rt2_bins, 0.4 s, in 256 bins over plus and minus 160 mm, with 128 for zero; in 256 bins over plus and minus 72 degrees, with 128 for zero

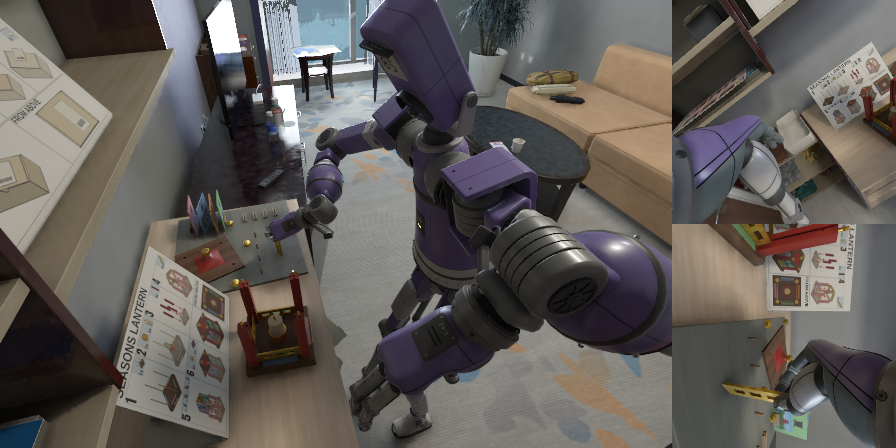R 433 -245 114, 29 -71 -64, 92 38 0, 1, tips 14 36 125, 21 51 124, 3 54 126, -10 40 66. L 300 500 463, 0 0 -100, -100 0 0, 96, tips 15 12 123, 21 -106 124, 4 -106 125, -13 -107 122. Base. Camera 414 689 893, -15 -76 -63, -97 23 -4

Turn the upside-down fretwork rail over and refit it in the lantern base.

0 128 128 135 130 128 128 255 128 127 129 128 132 129 129 130 128 128 128 128 128 128 128 128 128 128 0 128 128 128 128 128 128 128 128 128 128 128 128 128 128 128
